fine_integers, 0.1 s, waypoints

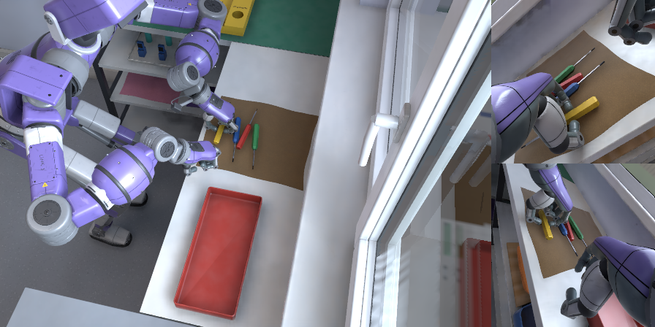R 476 -155 798, 5 -4 -100, 72 70 1, 18, tips 17 24 106, 17 71 108, 6 44 74, -10 40 66. L 483 9 758, 0 0 -100, -100 2 0, 9, tips 18 -30 107, 18 -62 107, 7 -44 64, -10 -43 57. Camera 758 -858 1970, -12 53 -84, 97 23 1
47588,-15462,79788,11975,28329,-289,1845,1685,2373,10619,1689,7074,10767,628,4363,7419,-999,4006,6630,48280,905,75777,22007,-22397,3,870,1776,-2955,10651,1803,-6219,10749,658,-4431,6401,-979,-4277,5704

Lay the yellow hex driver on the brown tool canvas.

47330,-14180,79881,8877,29195,-198,1815,1668,2402,10569,1688,7089,10773,628,4320,7421,-1001,4053,6627,48291,913,76564,22006,-22399,5,1374,1774,-2669,10688,1705,-6579,10771,660,-4439,6402,-978,-4285,5706
